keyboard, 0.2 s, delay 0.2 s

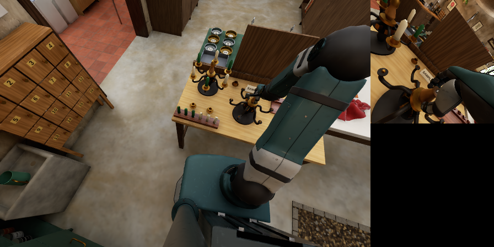R 411 696 494, 9 100 -1, 34 -3 94, 34, tips 15 22 124, 24 72 125, 6 70 125. Base. Camera 886, 0 90 43, 100 0 0

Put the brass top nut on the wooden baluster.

> d2 r26 w6 k1 middle 1 1 0
